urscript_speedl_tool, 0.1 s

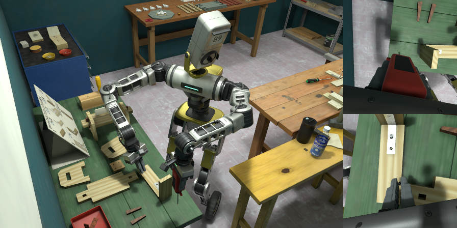R -125 1096 937, 30 92 -24, -64 1 -77, 7. L 42 933 737, -8 100 -3, -40 0 92, 42. Base. Camera 1988, 1 63 78, 100 -1 0

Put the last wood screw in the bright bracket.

speedl(in_tool([0.192, -0.014, 0.060, 0.19, -0.20, -0.28]), a=5) # right
rq_move(245) # right
speedl(in_tool([0.000, 0.000, 0.000, 0.00, 0.00, 0.00]), a=5) # left
rq_move(181) # left
set_base([0.000, 0.000, 0.00])
